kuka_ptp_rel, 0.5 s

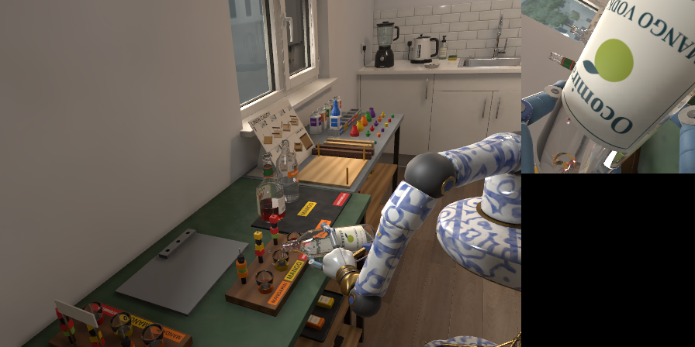R joints -59 77 -9 86 -73 87 -15, 515 180 71, 66 -75 1, 5 3 -100, 77, tips 0 -52 148, 31 31 146, -33 28 148. Torso joints 535. Base. Camera 176 1066 707, 47 -79 -39, -87 -47 -9

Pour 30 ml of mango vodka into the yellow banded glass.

PTP_REL {A1 -0.02, A2 -0.82, A3 0.09, A4 0.75, A5 -0.29, A6 0.20, A7 -2.82}
GRIP(61.6)
